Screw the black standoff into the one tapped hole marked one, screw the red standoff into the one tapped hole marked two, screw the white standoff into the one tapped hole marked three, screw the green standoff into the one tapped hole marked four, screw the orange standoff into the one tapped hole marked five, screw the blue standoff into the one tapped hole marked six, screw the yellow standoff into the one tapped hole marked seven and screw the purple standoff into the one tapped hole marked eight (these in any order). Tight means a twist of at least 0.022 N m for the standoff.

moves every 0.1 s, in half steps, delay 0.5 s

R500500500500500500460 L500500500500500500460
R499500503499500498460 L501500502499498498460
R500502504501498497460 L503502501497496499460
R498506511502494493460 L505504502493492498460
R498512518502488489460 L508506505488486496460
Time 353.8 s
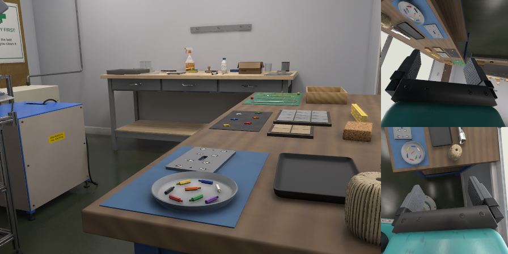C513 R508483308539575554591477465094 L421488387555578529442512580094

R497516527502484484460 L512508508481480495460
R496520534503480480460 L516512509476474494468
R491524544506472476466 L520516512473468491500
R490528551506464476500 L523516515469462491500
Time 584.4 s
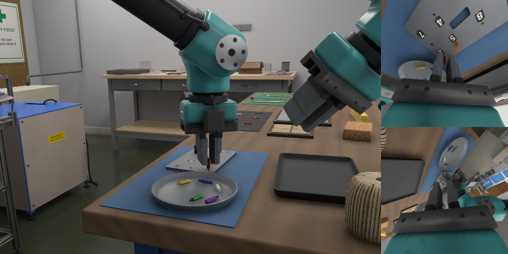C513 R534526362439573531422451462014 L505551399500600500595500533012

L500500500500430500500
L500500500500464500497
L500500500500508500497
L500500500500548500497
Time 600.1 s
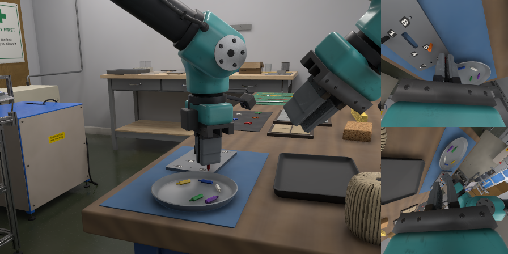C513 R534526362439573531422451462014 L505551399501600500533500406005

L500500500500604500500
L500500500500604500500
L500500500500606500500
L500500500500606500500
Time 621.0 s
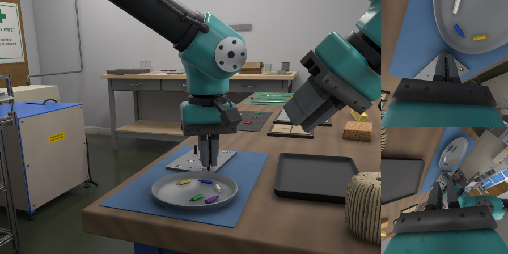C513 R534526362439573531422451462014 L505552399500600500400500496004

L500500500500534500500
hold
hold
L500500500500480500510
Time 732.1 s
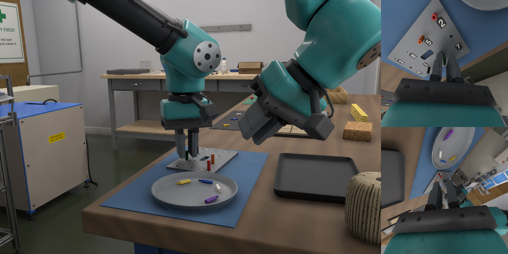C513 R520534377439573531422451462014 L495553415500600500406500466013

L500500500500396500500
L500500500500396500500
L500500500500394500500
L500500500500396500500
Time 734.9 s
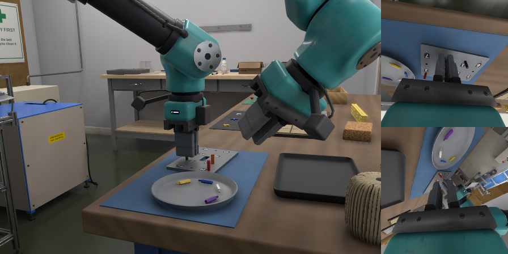C513 R520534377439573531422451462014 L495553415500600501549499587005

L500500500501606502500
L500500500498604501500
L500500500498606501500
L500500500500604500500
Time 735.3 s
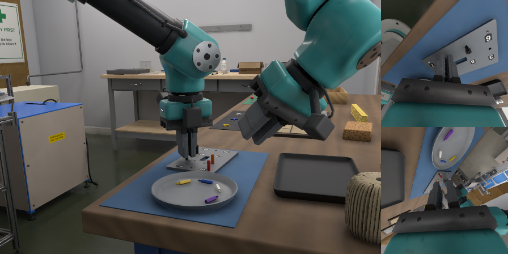C513 R520534377439573531422451462014 L495553415500600501597499526004

L500500500500604500500
L500500500500606500500
L500500500500606500500
L500500500500606500500
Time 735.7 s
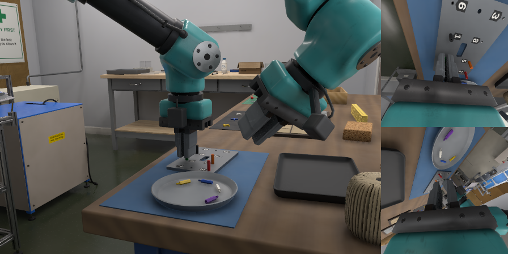C513 R520534377439573531422451462014 L494553415500600500586500449004

L500500500500604500500
L500500500500604500500
L500500500500606500500
L500500500501606502500
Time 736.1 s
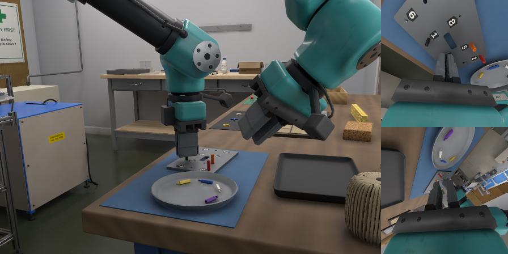C513 R520534377439573531422451462014 L494553415500600500524500403004

L500500500501604502500
L500500500500606500500
L500500500498604501500
L500500500498602501500
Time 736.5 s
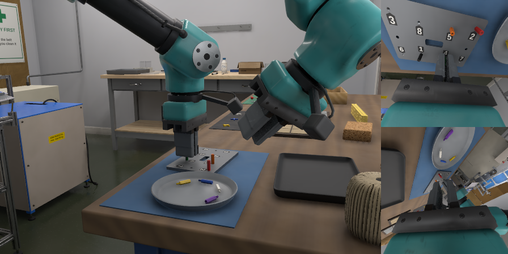C513 R520534377439573531422451462014 L494553415500600501447501415004

L500500500500604500500
L500500500500606500500
L500500500500594500500
L500500500500570500500
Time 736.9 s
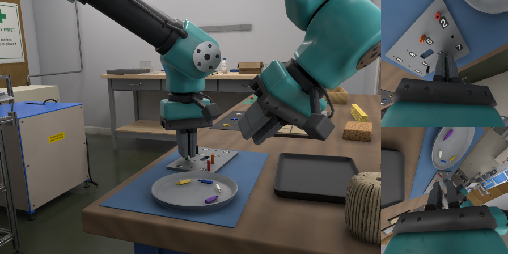C513 R520534377439573531422451462014 L494553415500600501402500480004

L500500500500544500500
L500500500500520500500
hold
hold
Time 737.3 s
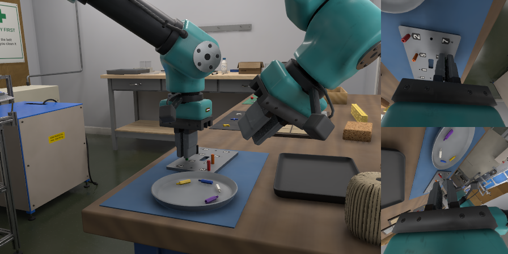C513 R520534377439573531422451462014 L495553415500600501416500555004

L500500500500482500510
L500500500500460500508
L500500500500432500500
L500500500500406500500
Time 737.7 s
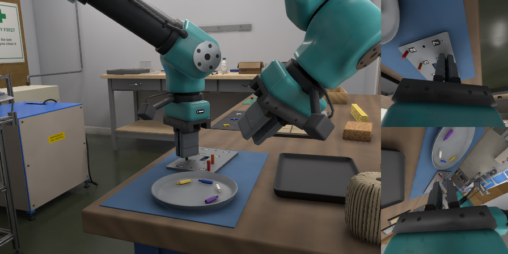C513 R520534377439573531422451462014 L495553415500600501442500581004

L500500500500396500500
L500500500500396500500
L500502500500396500500
L500502500500396500500
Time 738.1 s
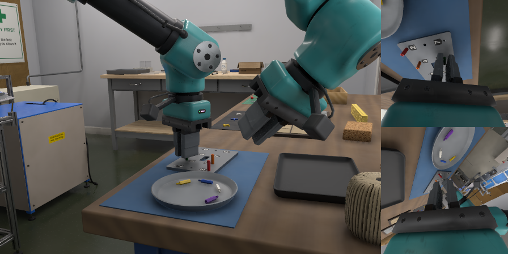C513 R520534377439573531422451462014 L495553415500600501431500573013

L500500500500396500500
L500500500502394499500
L500500500502394499500
L500500500500394500500
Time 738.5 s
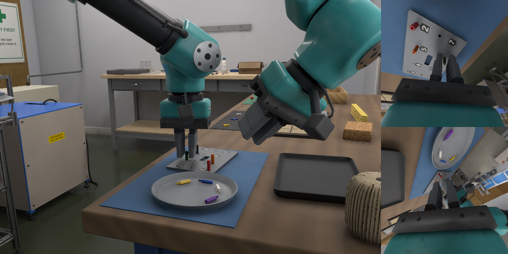C513 R520534377439573531422451462014 L495553415500600500400500506012

L500498500500396500500
L500500500500396500500
L500500500500396500500
L500500500500396500500
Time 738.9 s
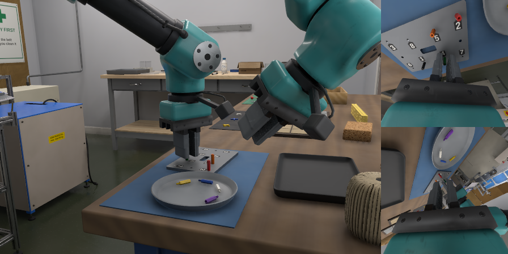C513 R520534377439573531422451462014 L495553415500600501425501433012

L500500500500394500500
L500500500500394500500
L500500500500396500500
L500500500500396500500
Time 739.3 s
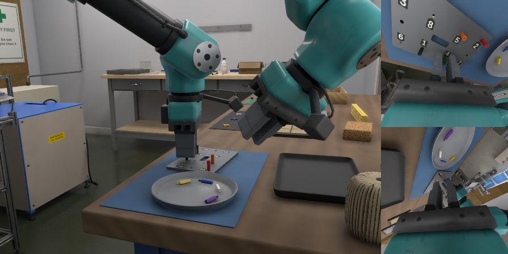C513 R520534377439573531422451462014 L494553415500600501486501401012

L500500500502396499500
L500500500502396499500
L500500500500396500500
L500500500500396500500
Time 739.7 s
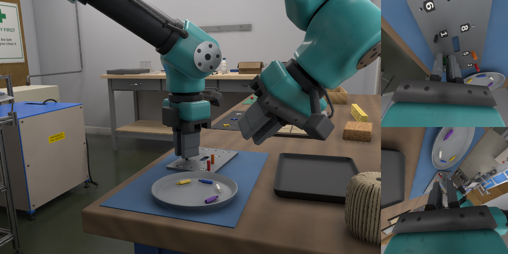C513 R520534377439573531422451462014 L495553415500600500569500427012

L500500500500396500500
L500500500502394499500
L500502500502396499500
L500500500499418498500
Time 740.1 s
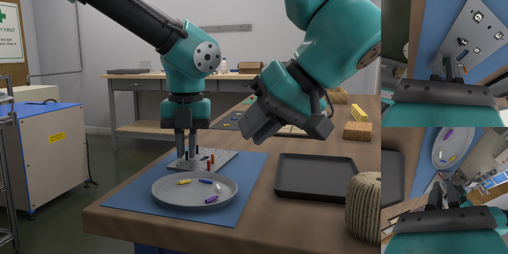C513 R520534377439573531422451462014 L495553415500600501600500499012

L500500500499444498500
L500500500500470500500
hold
hold
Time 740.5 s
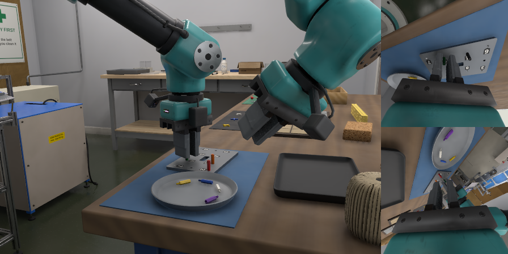C513 R520534377439573531422451462014 L495553415500600500577500563012

L500500500500500500496
hold
L500500500500500500497
hold
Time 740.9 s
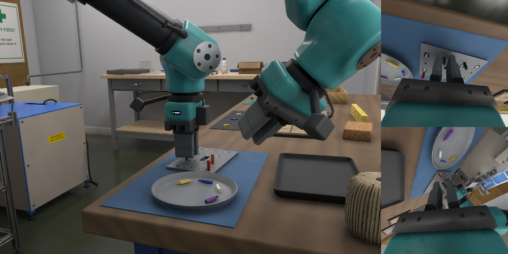C513 R520534377439573531422451462014 L495553415500600500532500595012

L500500500500502500497
hold
hold
L500500500500500500504
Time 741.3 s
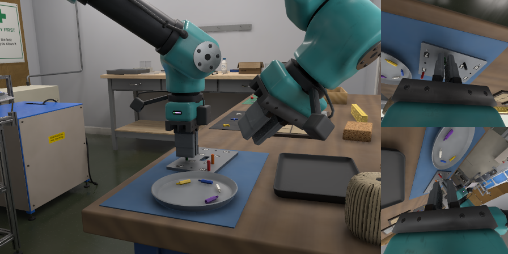C513 R520534377439573531422451462014 L495553415500600500531500595007

hold
hold
hold
hold
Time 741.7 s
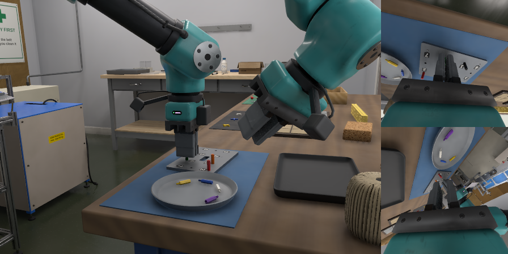C513 R520534377439573531422451462014 L495553415500600500532500595004

L500500500500516500500
L500502500500536500500
L500502500500558500500
L500502500500574500500
L500502500500580500500
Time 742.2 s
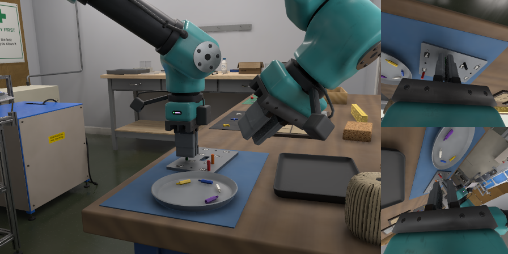C513 R520534377439573531422451462014 L495553415500600500532500595004

L500502500500584500500
L500502500500584500500
L500502500500582500500
L500502500500584500500
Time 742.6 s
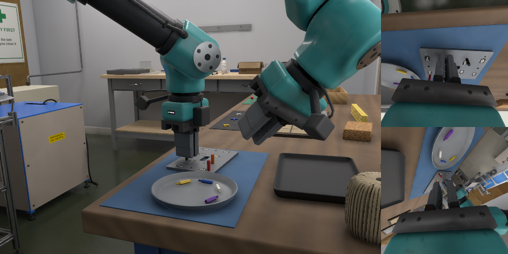C513 R520534377439573531422451462014 L495553415500600500561500579004

L500502500500582500500
L500502500500580500500
L500502500501580502500
L500502500501566502500
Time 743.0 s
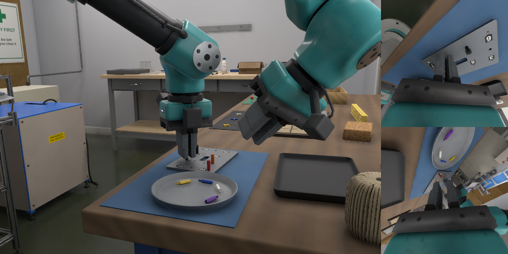C513 R520534377439573531422451462014 L495553415500600501596500528004

L500502500498550501500
L500502500498542501500
L500502500500540500500
L500502500500540500500
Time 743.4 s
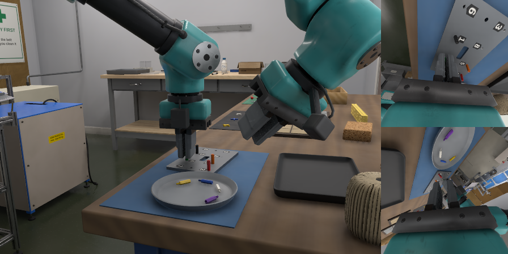C513 R520534377439573531422451462014 L494553415500600501594500467004

L500502500500542500500
L500502500500540500500
L500502500500540500500
L500502500500540500500
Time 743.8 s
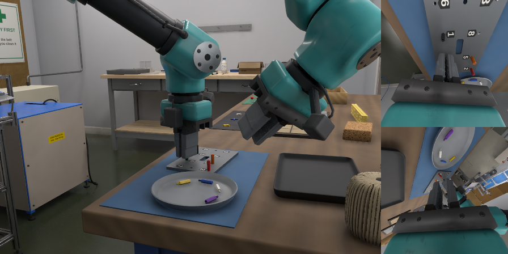C513 R520534377439573531422451462014 L494553415500600500575500434004

L500502500500542500500
L500502500500542500500
L500502500500540500500
L500502500500540500500
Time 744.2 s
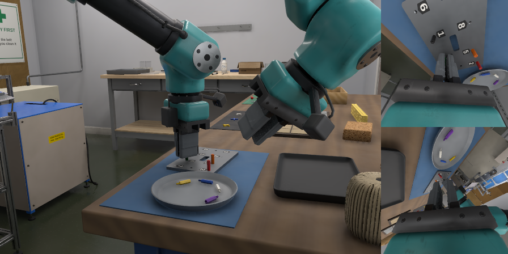C513 R520534377439573531422451462014 L494553415500600501551500414004

L500502500500540500500
L500502500500540500500
L502502499500540500500
L502502499500540500500
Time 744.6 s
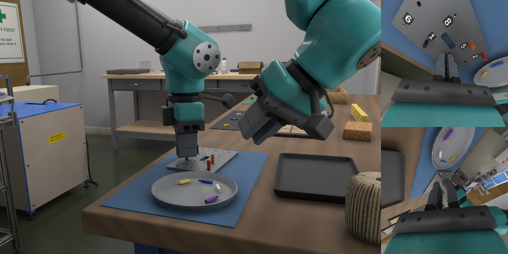C513 R520534377439573531422451462014 L494553415500600501521501402004

L500502500500542500500
L500502500500542500500
L500502500500540500500
L502502499498540501500
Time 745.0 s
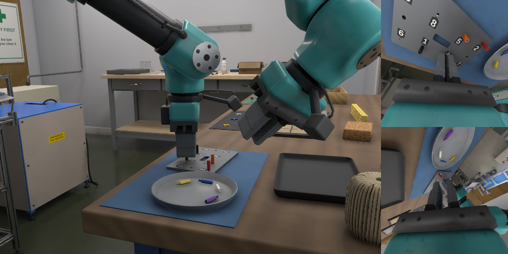C513 R520534377439573531422451462014 L494553415500600501490501400004

L502502499498538501500
L500502500500530500500
L500502500502520499500
L500500500500494500500
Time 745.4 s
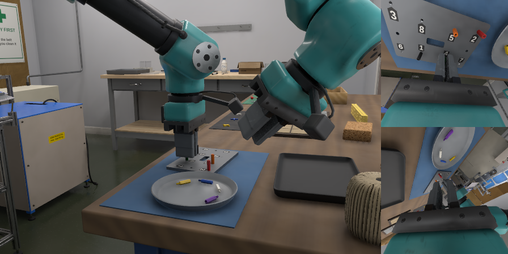C513 R520534376439573531422451462014 L494553415500600501460501409004

hold
hold
hold
hold
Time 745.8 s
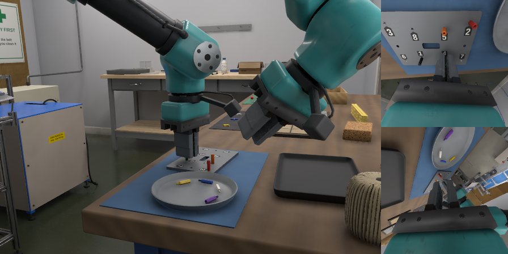C513 R520534376439573531422451462014 L494553415500600501438500421004

L500502500500508500500
L500502500500518500500
L500502500500522500500
L500502500500520500500
L500502500500512500500
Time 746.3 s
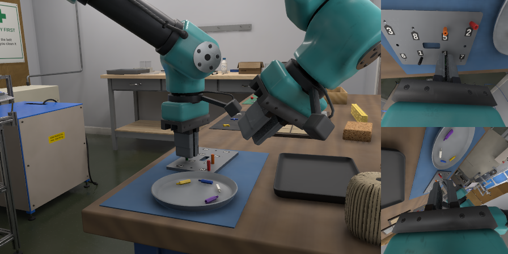C513 R520534377439573531422451462014 L495553415500600500442500419004

hold
hold
L500502500500506500500
L500502500500512500500
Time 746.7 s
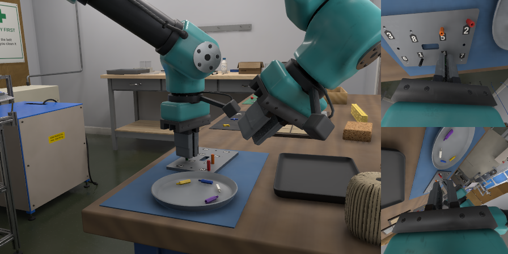C513 R520534377439573531422451462014 L495553415500600500435500424005

L500502500500514500500
L500502500500514500500
hold
hold
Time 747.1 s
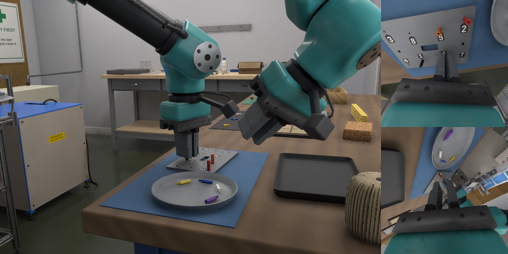C513 R520534377439573531422451462014 L495553415500600500430500429005

L500502500500502500510
L500502500500500500508
hold
L500500500500500500500
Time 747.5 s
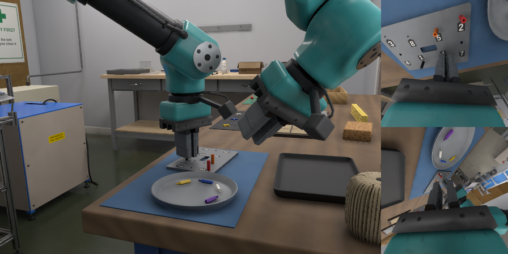C513 R520534377439573531422451462014 L495553415500600500424500435005

L500498500
L500490500
L500478500
L500468500500498500500
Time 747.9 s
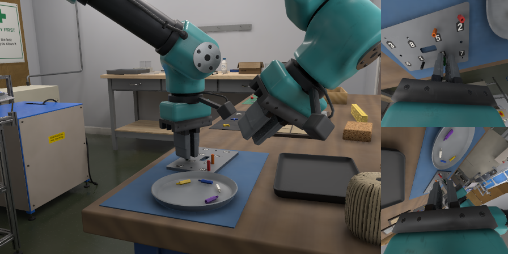C513 R520534377439573531422451462014 L495553415500600500423500437013

L500464500499494498500
R496500501503494497500 L496472501498484494500
R490502502505486492500 L491480499498472490509
R480504503511472483500 L489482498496456484500
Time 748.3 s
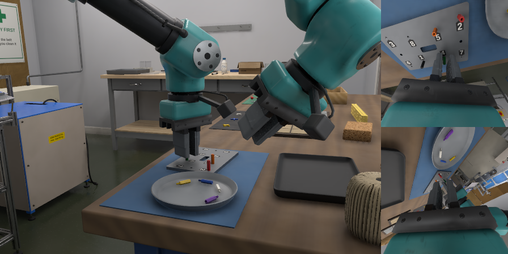C513 R520534377439573531422451462014 L494552415500600500423500437013

R472504504516456475500 L486478497491440478500
R464506507518442469500 L480476499486430475500
R458506508521432466500 L478472500482424475500
R454508509522424468500 L478472500477420473500
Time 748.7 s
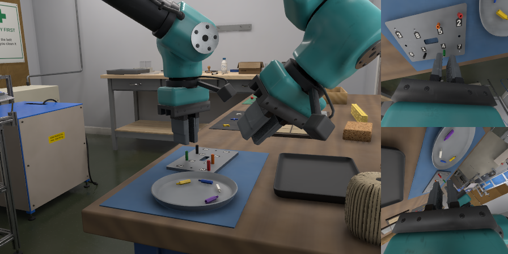C513 R520534377440574530422453459014 L494545415503600500429502430013

R454506509519422471500 L480472497472422472500
R456508508516420475500 L478474498469426475500
R456508508515418477500 L478472498465426475500
R456520508512422482500 L480470497460428475500
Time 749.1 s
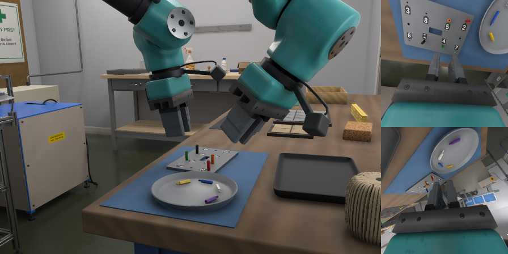C513 R513536378446582519436474428014 L490540414520598498469504405022

R460530507508426486500 L478470500456432476500
R466538507505436490500 L478472500455438477500
R476540505504454494500 L482476498458446480500
R484540504503472497500 L484480498464456484500
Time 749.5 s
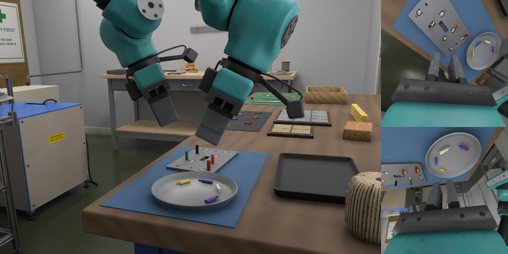C513 R503537380458591501488495401014 L486534414542591496526483405022

R494536502501486497500 L489486498472470489500
R498524501 L494490500482482492500
R500512500 L497496499490492495500
hold
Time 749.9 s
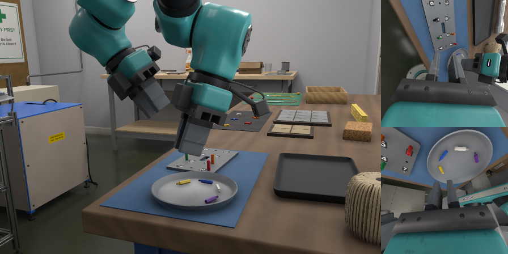C513 R495544381469594487538500408014 L481528413561579494561449439022

hold
hold
hold
hold
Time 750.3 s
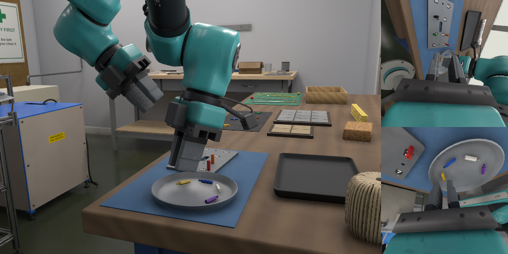C513 R494550382472595485548500412014 L479525413568573493566435463022

R499502498
R497504497
R495506498
R493508498
R494508496
R494508496
R494508496
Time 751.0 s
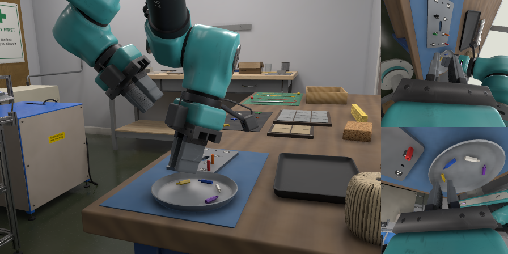C513 R494551382472595485547500412014 L479525413568573493566434464022

R492508497
R495506498
R495504498
R497504497
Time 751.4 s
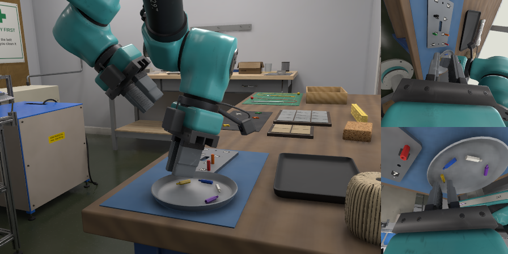C513 R493552381472595485547500412014 L479525413568573493566434464022

R497504499
hold
R497504499
R499504498
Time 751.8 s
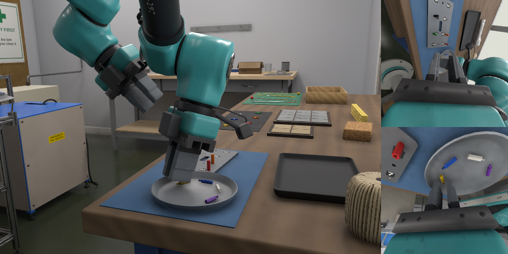C513 R491554380472595485547500412014 L479525413568573493566434464022

R499504498
R501502497
R501502497
R502504499
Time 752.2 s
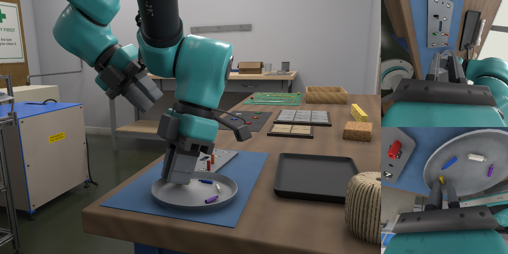C513 R491555380472595485547500412014 L479525413568573493566434464022

R500504500
R500500500
hold
hold
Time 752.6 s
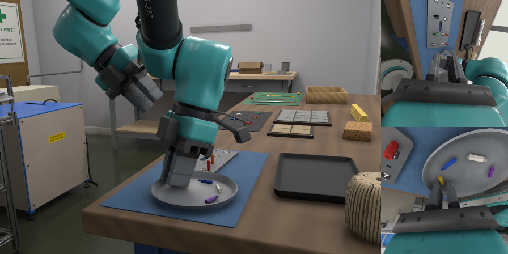C513 R491555379472595485547500412014 L479525413568573493566434464022

hold
hold
hold
hold
R500500500500500500486
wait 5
R500490500
